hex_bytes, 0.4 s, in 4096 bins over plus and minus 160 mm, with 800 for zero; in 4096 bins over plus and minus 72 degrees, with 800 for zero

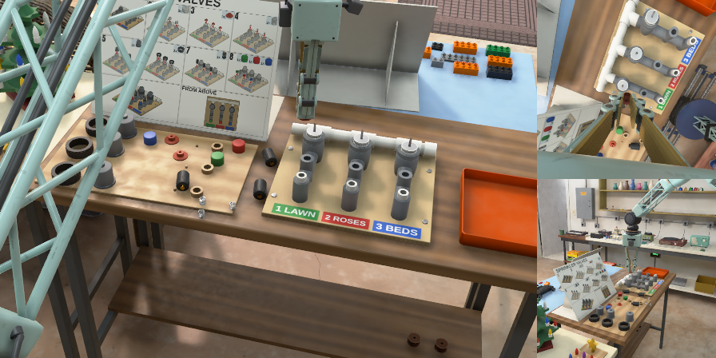R 91 709 1096, -1 100 -1, 3 -1 -100, 14. Base. Camera 1662, 2 63 77, 100 -3 0

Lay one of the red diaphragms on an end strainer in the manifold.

8E777C89C800800800EDD800800800
